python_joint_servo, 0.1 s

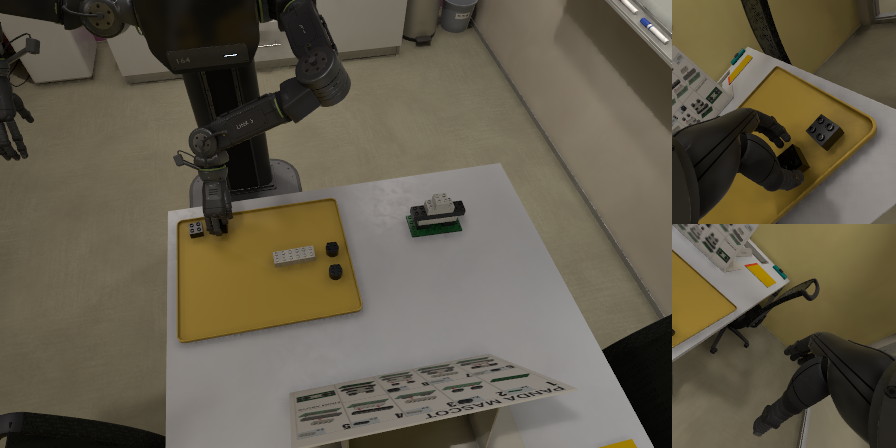R joints 27 107 -7 128 94 -66 38, 409 -353 1057, 0 0 -100, 100 0 0, 81, tips 13 -10 103, 18 89 104, 3 90 105, -11 90 102, -24 88 86. L joints 91 11 -116 105 44 -70 106, 479 -42 783, 0 0 -100, -100 9 0, 39, tips 13 -14 105, 20 -65 105, 6 -65 106, -8 -33 55, -18 -33 50. Torso joints 638. Base. Camera 1183 98 1709, -57 12 -81, 20 98 1
right.servo_j([0.466, 1.873, -0.115, 2.231, 1.632, -1.153, 0.657])
right.gripper.move(0.081)
right.move_thumb(0.013, -0.010, 0.103)
right.move_index(0.018, 0.089, 0.104)
right.move_middle(0.003, 0.090, 0.105)
right.move_ring(-0.011, 0.090, 0.102)
right.move_little(-0.024, 0.088, 0.086)
left.servo_j([1.581, 0.193, -2.031, 1.828, 0.763, -1.218, 1.846])
left.gripper.move(0.039)
left.move_thumb(0.013, -0.014, 0.105)
left.move_index(0.020, -0.065, 0.105)
left.move_middle(0.006, -0.065, 0.106)
left.move_ring(-0.008, -0.033, 0.055)
left.move_little(-0.018, -0.033, 0.050)
torso.move(0.638)
base.move(0.000, 0.000, 0.000)

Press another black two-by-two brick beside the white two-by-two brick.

left.servo_j([1.559, 0.187, -2.040, 1.813, 0.740, -1.212, 1.854])
left.move_index(0.020, -0.064, 0.105)
left.move_little(-0.017, -0.032, 0.050)
